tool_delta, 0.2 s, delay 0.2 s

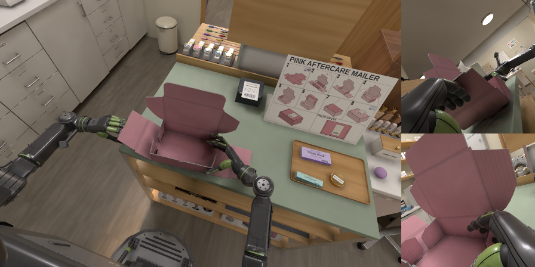R 65 660 335, -91 39 16, 7 -24 97, 96, tips 15 -15 122, 21 100 125, 5 131 117, -3 106 117, -28 96 106. L -273 679 418, 80 59 -12, -58 81 9, 73, tips 15 -3 125, 21 -91 125, 3 -91 125, -13 -92 122, -28 -92 108. Base. Camera 1580, 5 83 55, 100 -5 0

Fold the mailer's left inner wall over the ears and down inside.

R491497503502501506500t500501500i500500500m499497502r499498501l500500500 L498502491501500500500t500500500i500500500m500500500r500500500 B500500500
